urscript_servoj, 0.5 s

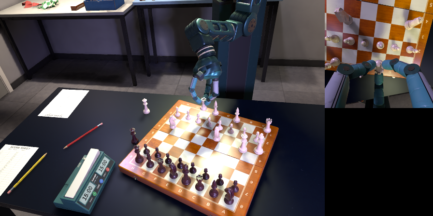R joints 59 13 96 43 -92 98, 367 -322 97, 15 -16 -98, -89 -45 -6, 15, tips 0 -15 152, 14 8 151, -14 8 151. Torso joints 708. Camera 1072 -540 631, -79 7 -60, 16 98 -10
servoj([1.0350, 0.2243, 1.6736, 0.7452, -1.6021, 1.7075])
rq_move(229)
set_thumb([0.000, -0.015, 0.152])
set_index([0.014, 0.008, 0.151])
set_middle([-0.014, 0.008, 0.151])
set_torso([0.708])

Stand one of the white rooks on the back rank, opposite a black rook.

servoj([1.0980, 0.1549, 1.6237, 0.8665, -1.4816, 1.5347])
rq_move(225)
set_thumb([0.000, -0.017, 0.152])
set_index([0.015, 0.008, 0.152])
set_middle([-0.015, 0.008, 0.152])
